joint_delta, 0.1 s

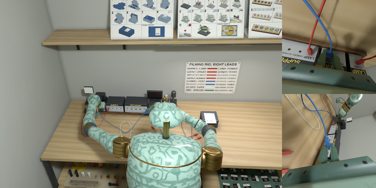R joints 86 6 -70 81 81 -42 98, 608 186 142, 31 87 -39, 15 36 92, 11. L joints 82 61 -52 56 95 -77 17, 670 588 60, 53 5 -85, -9 100 0, 19. Torso joints 188. Base. Camera -769 -91 1262, 80 19 -57, 20 -98 -4

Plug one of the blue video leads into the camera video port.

R500499500498501500498489 L508488501478503494490481 B500500500
